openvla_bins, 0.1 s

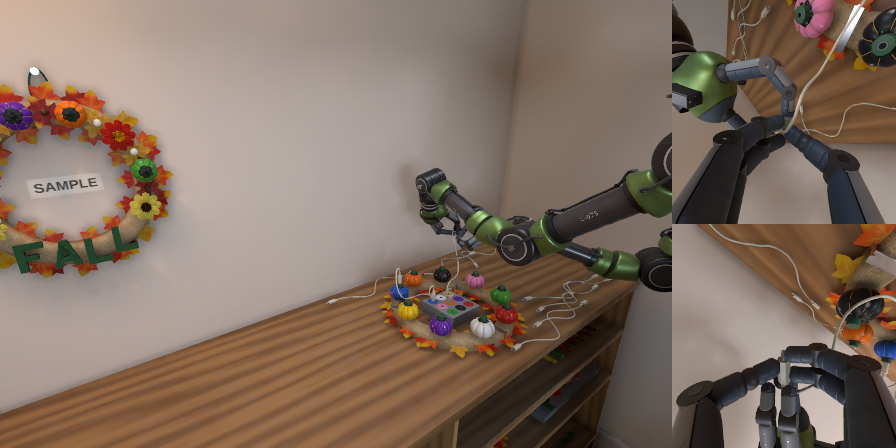R 440 54 1269, -74 33 59, -24 69 -69, 5, tips 0 -12 127, 12 9 129, -12 11 130. L 422 24 1256, 73 54 41, -68 55 49, 0, tips 0 9 146, 12 -8 147, -12 -5 147. Base. Camera 630, -3 -95 -31

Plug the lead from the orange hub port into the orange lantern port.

128 128 128 128 128 128 0 128 128 128 128 128 128 128 128 128 128 128 128 128 128 128 0 128 123 125 128 133 126 128 133 126 128 128 128
